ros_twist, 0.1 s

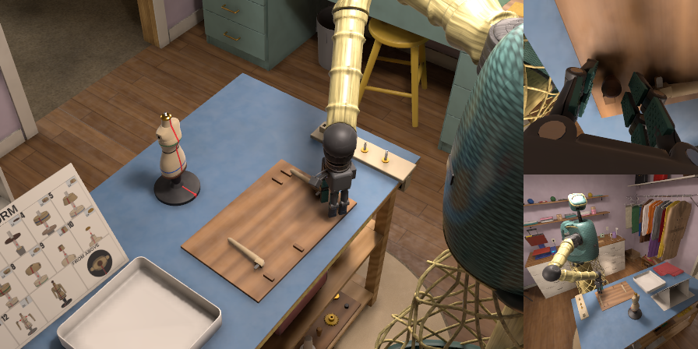R 387 -273 40, 1 0 -100, 39 -92 0, 44. Base. Camera 445 940 1400, 8 -69 -72, -100 -9 -2

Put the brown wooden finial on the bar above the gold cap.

twist: {linear: {x: 0.002, y: -0.003, z: -0.004}, angular: {x: 0.00, y: 0.00, z: 0.00}}
gripper: {position: 0.004}
cmd_vel: {linear: {x: 0.000, y: 0.000}, angular: {z: 0.00}}
